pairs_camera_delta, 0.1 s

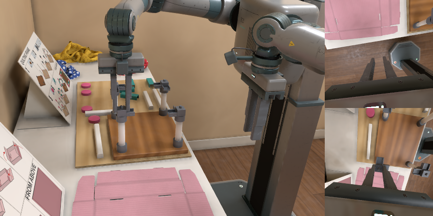R -126 -3 1006, -5 89 45, 98 -5 21, 27. L 230 59 838, -4 89 45, -20 -45 87, 31. Base. Camera 640, 4 -89 -45

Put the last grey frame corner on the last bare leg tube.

R: position x=+0 y=+7 z=+3 rotation rx=+0.0 ry=+0.0 rz=+0.0 grip=-27 | L: position x=+0 y=+0 z=+0 | base forward=+0 left=+0 turn_left=+0.0
